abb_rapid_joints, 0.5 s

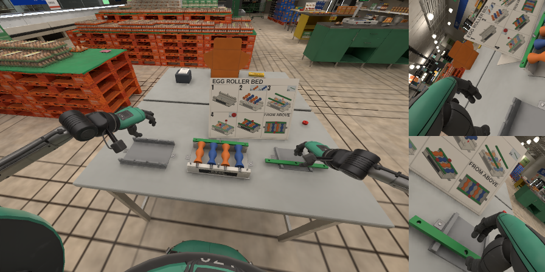R joints 33 79 -55 112 30 -37 58, 493 -342 55, 17 1 -99, 99 1 17, 34, tips 15 22 124, 24 71 125, 6 72 125, -10 40 66, -21 39 60. L joints -15 68 12 128 50 -40 3, 476 299 173, 41 7 -91, -80 51 -32, 49, tips 15 -15 124, 24 -78 125, 6 -79 125, -10 -41 66, -21 -39 60. Torso joints 303. Base. Camera 112 11 540, 69 10 -72, 13 -99 -1
T_ROB_R: MoveAbsJ [33.2,78.9,-54.6,112.1,30.4,-36.7,58.2], vmax, fine, tool0;
T_ROB_R: g_MoveTo 34.1;
T_ROB_R: Set_thumb [14.7,22.3,124.4];
T_ROB_R: Set_index [23.8,71.2,125.1];
T_ROB_R: Set_middle [6.5,71.5,125.5];
T_ROB_R: Set_ring [-9.8,40.2,66.1];
T_ROB_R: Set_little [-21.1,38.7,60.1];
T_ROB_L: MoveAbsJ [-15.1,68.4,11.5,127.6,50.5,-40.1,3.1], vmax, fine, tool0;
T_ROB_L: g_MoveTo 48.7;
T_ROB_L: Set_thumb [14.6,-14.7,124.2];
T_ROB_L: Set_index [24.0,-78.0,125.4];
T_ROB_L: Set_middle [6.2,-78.7,125.0];
T_ROB_L: Set_ring [-10.1,-40.6,66.3];
T_ROB_L: Set_little [-21.1,-39.3,59.5];
Set_torso [303.5];
Set_base [0.0,0.0,0.0];

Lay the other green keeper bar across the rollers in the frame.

T_ROB_R: MoveAbsJ [32.6,78.1,-54.7,111.5,28.9,-36.5,58.9], vmax, fine, tool0;
T_ROB_R: g_MoveTo 28.9;
T_ROB_R: Set_thumb [15.7,26.3,123.4];
T_ROB_R: Set_index [23.8,70.2,125.0];
T_ROB_R: Set_middle [6.5,69.5,124.5];
T_ROB_R: Set_ring [-9.8,39.8,65.6];
T_ROB_R: Set_little [-21.1,38.7,59.1];
T_ROB_L: g_MoveTo 48.9;
T_ROB_L: Set_thumb [14.7,-14.6,124.3];
T_ROB_L: Set_index [23.9,-77.3,125.4];
T_ROB_L: Set_middle [6.1,-78.7,124.9];
T_ROB_L: Set_ring [-10.1,-40.6,66.5];
T_ROB_L: Set_little [-21.4,-39.3,58.8];
Set_base [-0.1,0.2,0.0];
